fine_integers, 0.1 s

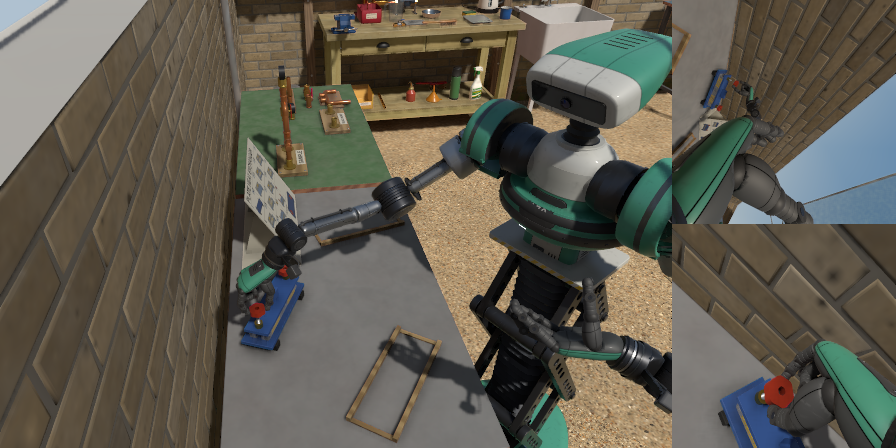R 651 -367 130, 0 -1 -100, 94 -34 0, 20, tips 15 23 124, 15 70 125, 7 45 63, -10 43 56, -22 41 51. L 395 210 448, 9 -64 77, -62 57 54, 96, tips 15 12 123, 21 -106 124, 4 -106 125, -13 -107 122, -28 -104 102. Base. Camera 1022 481 1028, -48 -66 -58, -80 60 -2
65083,-36675,12986,25686,17968,-60,2017,1484,2253,12431,1513,6998,12513,666,4542,6277,-1011,4316,5627,-2183,4146,5138,39469,20984,44791,6943,-1527,6703,9600,1505,1198,12309,2112,-10566,12424,399,-10619,12530,-1256,-10690,12154,-2812,-10439,10221,0,0,0

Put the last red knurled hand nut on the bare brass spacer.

65172,-36659,12430,25740,17871,30,559,1589,3659,12131,1662,5649,12213,669,4496,6314,-1003,4274,5629,-2165,4196,5088,39413,20958,44816,6944,-1538,6703,9600,1503,1195,12310,2112,-10563,12425,399,-10616,12531,-1258,-10692,12153,-2813,-10437,10222,4,9,-1
